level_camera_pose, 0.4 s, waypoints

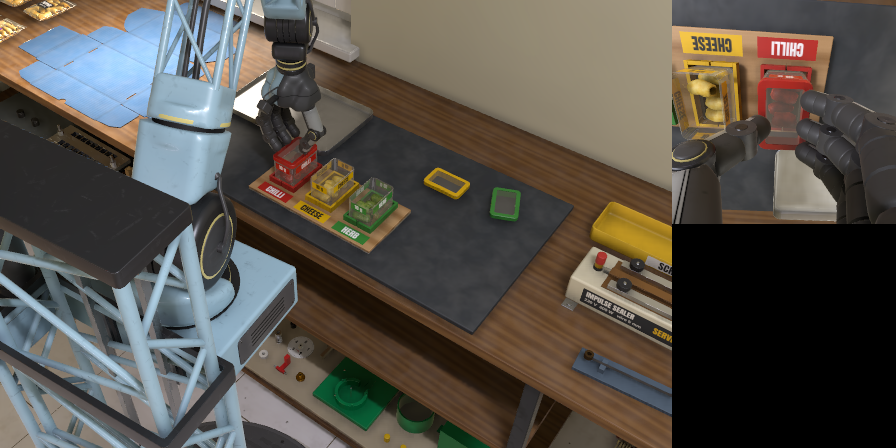R -89 999 1265, 0 100 0, -80 0 60, 25, tips 0 -26 175, 30 24 178, 0 23 178, -30 24 179. Base. Camera 1119, 0 70 71, 100 0 0
R478750566500600500420500560025t500500500i500500500m500500500r500500500 B500500500

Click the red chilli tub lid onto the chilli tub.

R478754566500600500420500560027t500499500m500501500
